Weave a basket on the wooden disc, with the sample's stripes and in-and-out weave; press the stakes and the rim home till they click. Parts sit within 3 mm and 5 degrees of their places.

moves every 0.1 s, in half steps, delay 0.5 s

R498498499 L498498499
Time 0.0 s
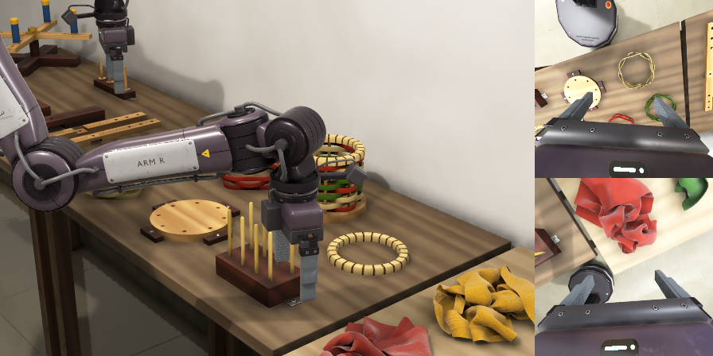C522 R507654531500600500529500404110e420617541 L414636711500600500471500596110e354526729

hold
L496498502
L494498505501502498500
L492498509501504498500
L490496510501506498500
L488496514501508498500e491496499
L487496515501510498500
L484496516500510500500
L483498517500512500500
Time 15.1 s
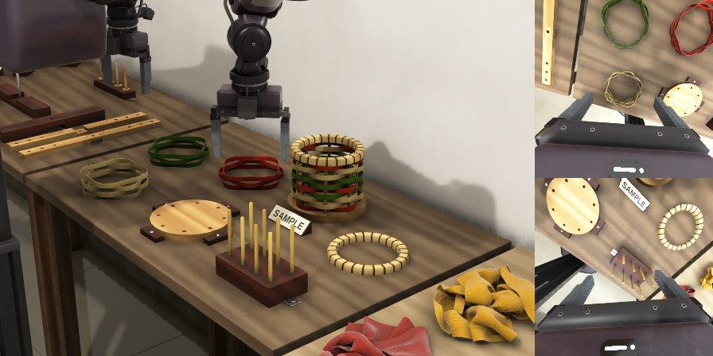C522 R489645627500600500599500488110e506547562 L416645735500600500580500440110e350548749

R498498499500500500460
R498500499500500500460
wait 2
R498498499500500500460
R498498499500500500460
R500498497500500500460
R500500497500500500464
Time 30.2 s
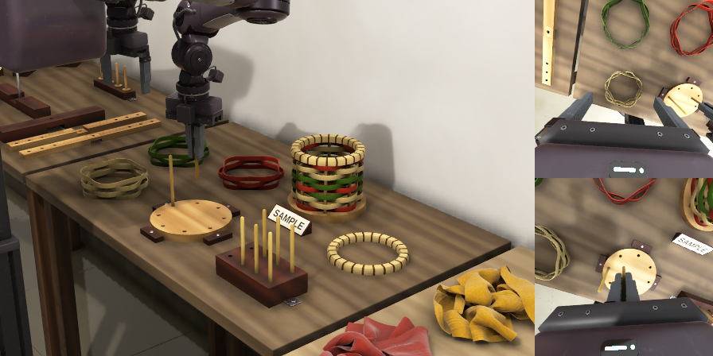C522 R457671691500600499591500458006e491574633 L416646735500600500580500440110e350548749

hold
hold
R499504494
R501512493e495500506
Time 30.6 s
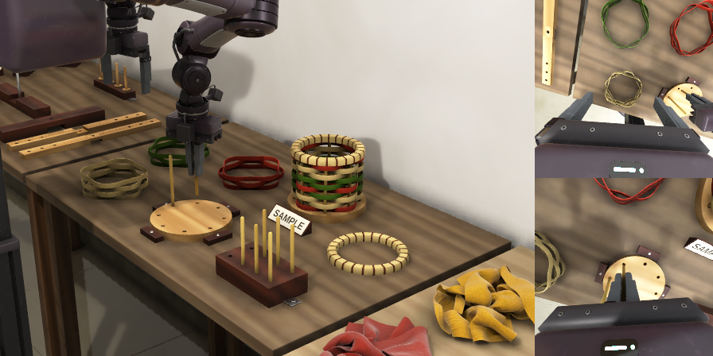C522 R457681691500600500591500458006e489578634 L416645735500600500580500440110e350548749

R499518494
R500518497
R501522496
R501524496500500500500
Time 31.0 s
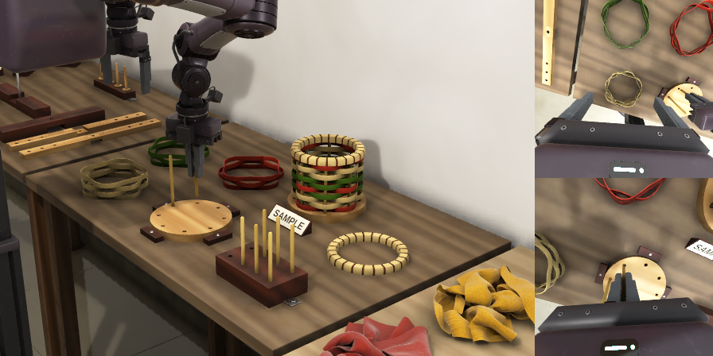C522 R457681692500600500591500458006e489579634 L416646735500600500580500440110e350548749

R499526492
R500526490
R500530490497500500500
R501532488
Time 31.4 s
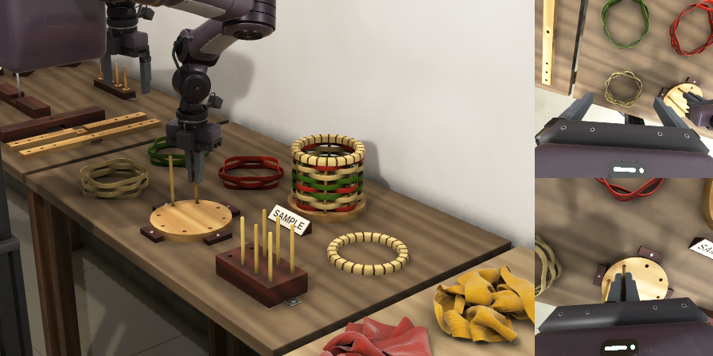C522 R457686691500600500591500458006e488580634 L416646735500600500580500440110e350548749

R500528487
R500530487497500500516
hold
hold
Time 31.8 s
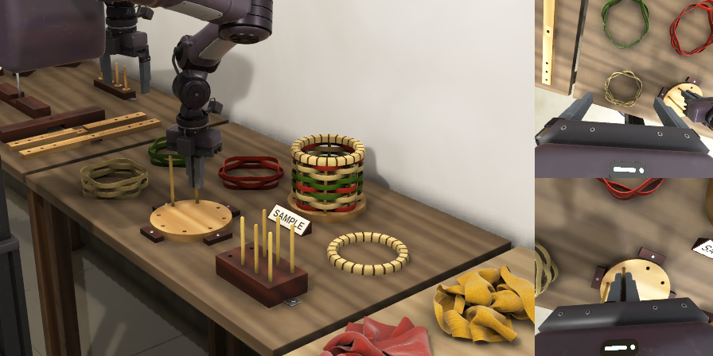C522 R457688691501600501591500458006e487581634 L416645734500600500580500440110e350548750

hold
hold
hold
hold
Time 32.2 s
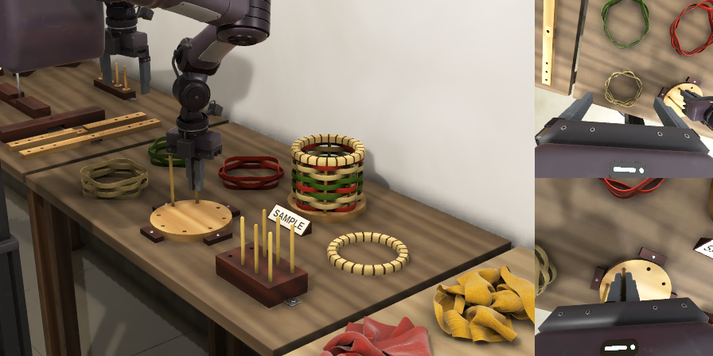C522 R457689691501600500591499458006e486582635 L416646735500600500580500440110e350548750

hold
R503506500499500502500
R504484508
R503456510
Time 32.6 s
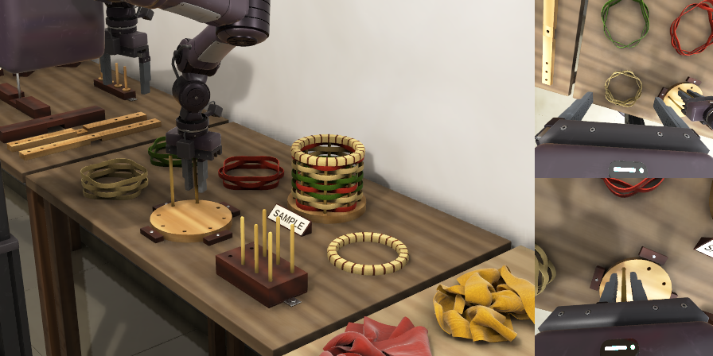C522 R457689691501600500591499458022e486582635 L416645735500600500580500440110e350549750

R499430502e519458502
R496412492
R497402485
R507414475500498500500
R517436462500496500500
R530464440500494500500
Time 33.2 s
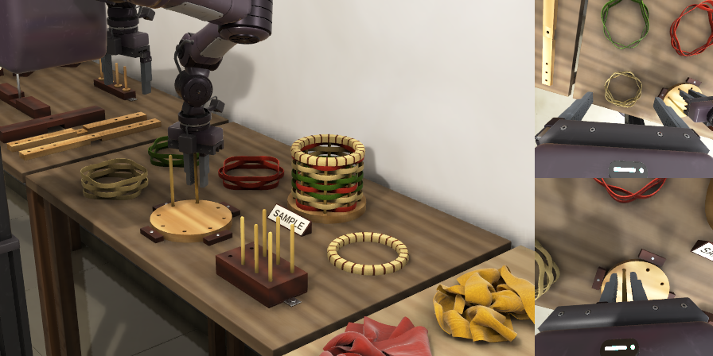C522 R458683693500600499591500458022e489577635 L416646735500600500580500440110e350549749

R540488417500490500500
R546498406500488500500e544484418
R547500405500488500500e540480414
R546500406500488500500
